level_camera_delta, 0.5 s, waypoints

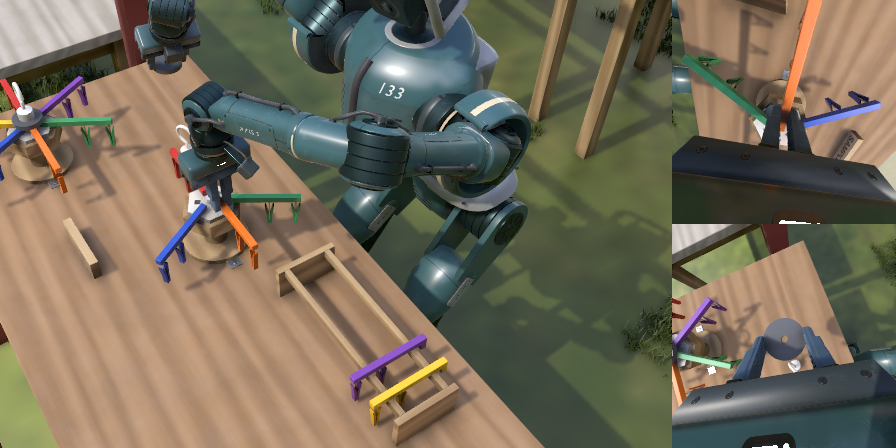R -323 915 1278, -22 85 47, 91 0 42, 52. L -189 971 947, 0 100 1, -83 1 -55, 11. Base. Camera 1892, 1 74 68, 100 -1 0

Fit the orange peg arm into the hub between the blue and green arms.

R500500500500500500490 L499509498500500500489 B500500500
